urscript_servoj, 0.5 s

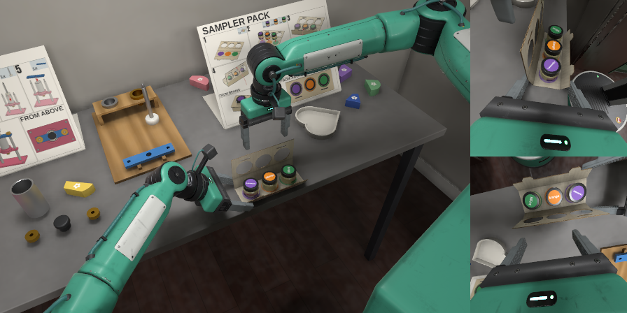R joints 98 35 -99 99 -84 84 -101, 596 -142 100, 0 0 -100, 28 96 0, 97. L joints 69 32 -83 92 117 -55 116, 557 -17 16, -23 -75 -62, -96 29 0, 80. Torso joints 523. Camera 109 334 716, 56 -43 -71, -65 -76 -5
servoj([1.7047, 0.6056, -1.7301, 1.7193, -1.4735, 1.4696, -1.7569]) # right
rq_move(31) # right
servoj([1.2024, 0.5643, -1.4523, 1.6054, 2.0440, -0.9597, 2.0192]) # left
rq_move(69) # left
set_torso([0.523])

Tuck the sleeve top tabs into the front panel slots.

servoj([1.7090, 0.6120, -1.7267, 1.7545, -1.4722, 1.4725, -1.7282]) # right
servoj([1.2010, 0.5650, -1.4518, 1.6066, 2.0419, -0.9580, 2.0179]) # left
rq_move(82) # left
